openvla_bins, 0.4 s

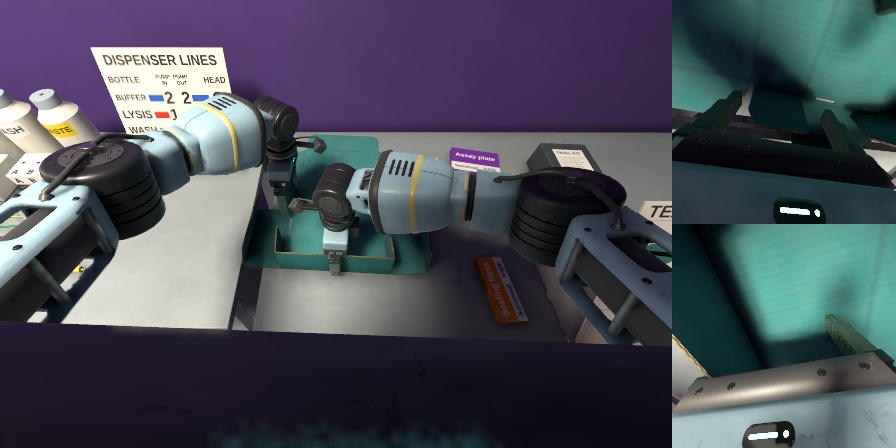R 2 57 663, 0 55 83, 7 -83 55, 109. L -120 -83 722, -1 59 81, -6 81 -59, 110. Base. Head 2 56. Camera 592, 0 -57 -82

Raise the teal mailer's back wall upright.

128 128 128 128 128 128 254 126 134 124 128 128 128 255 128 128 128 128 128
